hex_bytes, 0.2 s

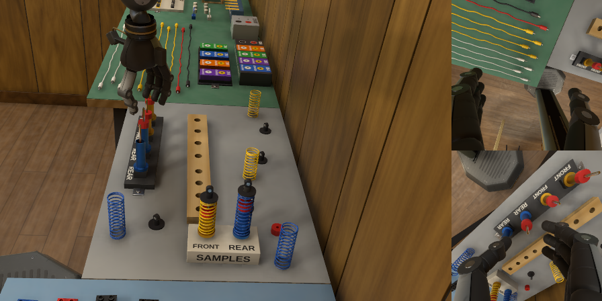R -135 472 881, 2 100 5, 55 -5 84, 49, tips 0 -33 145, 23 31 146, 0 34 147, -23 31 146. L -217 372 1265, 0 100 0, 27 0 -96, 126, tips 0 76 145, 23 -74 147, 0 -74 147, -23 -74 147. Base. Camera 1451, 5 55 83, 100 -8 0

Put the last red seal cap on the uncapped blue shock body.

5F07FB68F8147F17B69C68008008008008008008007F07FF8008008007FB7FA7FF800800800000800800800800800800800800800800800800800800800
